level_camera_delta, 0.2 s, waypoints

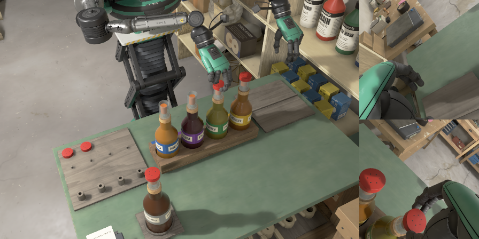R 107 763 912, 0 100 0, 58 0 -82, 34, tips 15 21 124, 25 70 126, 7 71 125, -10 42 56, -22 42 51. L 357 786 1093, -1 100 -1, -48 0 88, 53, tips 15 -13 124, 24 -80 126, 7 -81 125, -10 -40 66, -22 -40 59. Base. Camera 1043, -2 71 70, 100 3 0

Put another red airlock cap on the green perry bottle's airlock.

R500503500500500500485t500504499i499498500m500498500r500500500l501500500 L500500500500500500499t500500500i500500500m500500500r500500499l500500500 B500500500
